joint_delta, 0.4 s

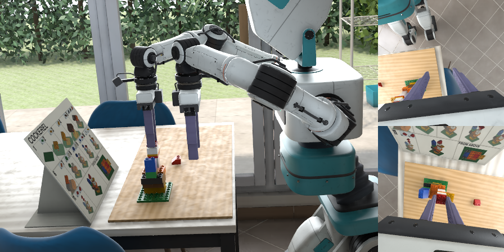R joints 120 6 -113 63 -55 89 54, 528 -39 167, 0 -1 -100, -7 -100 1, 31. L joints 133 44 -107 104 -57 96 54, 400 201 220, 0 0 -100, 7 100 0, 76. Torso joints 227. Base. Camera 387 1606 733, 1 -95 -30, -100 1 -7

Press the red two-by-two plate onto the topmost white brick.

R495505500509499491503469 L499499500499500500500500 B500500500
